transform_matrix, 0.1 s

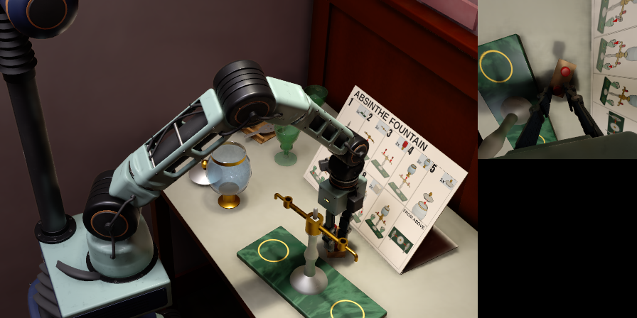R 526 -52 45, 1 0 -100, 97 26 1, 31. Base. Camera -152 -1002 1222, 32 71 -63, 91 -41 0
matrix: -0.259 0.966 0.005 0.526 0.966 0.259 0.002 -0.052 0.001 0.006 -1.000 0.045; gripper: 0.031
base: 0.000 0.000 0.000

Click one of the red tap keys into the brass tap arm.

matrix: -0.259 0.966 0.005 0.525 0.966 0.259 0.003 -0.052 0.002 0.006 -1.000 0.045; gripper: 0.001
